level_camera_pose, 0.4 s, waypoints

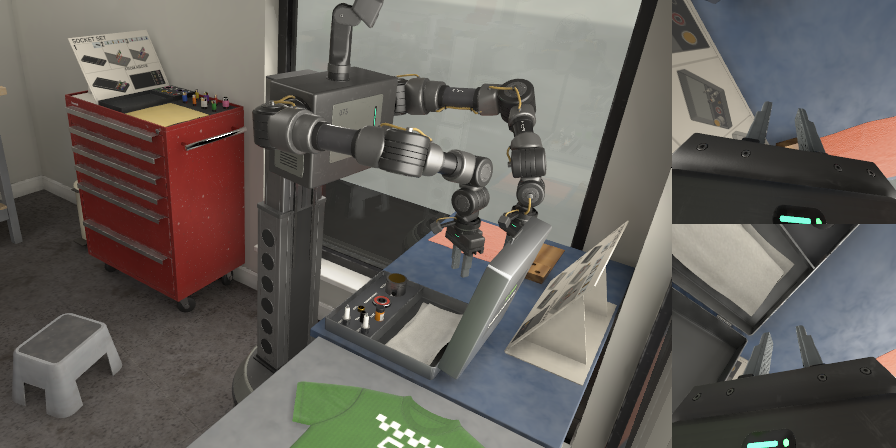R 390 790 1325, 4 100 2, -39 0 92, 34. L 548 788 1393, -5 100 -2, -39 0 92, 34. Base. Camera 916, 3 45 89, 100 -7 0
R597697581504600502461500592034 L637697598495600498461500592034 B500500500

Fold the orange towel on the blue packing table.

R603697586505600502466500594034 L644697601496600499467500594034
